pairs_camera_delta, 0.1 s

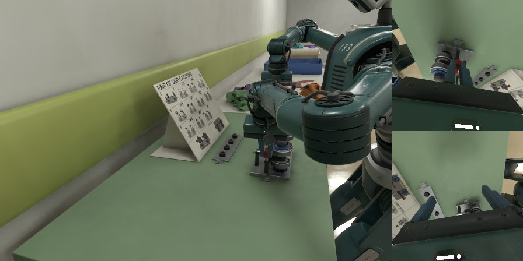R 307 -107 1123, 4 94 34, 94 7 -33, 110. L 202 63 835, 17 73 66, -94 -8 33, 11. Base. Camera 1290, -4 -94 -34

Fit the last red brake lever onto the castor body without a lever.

R: position x=+0 y=+0 z=+0 | L: position x=-1 y=+10 z=-1 rotation rx=-0.4 ry=+0.1 rz=-0.1 grip=-11 | base forward=+0 left=+0 turn_left=+0.0
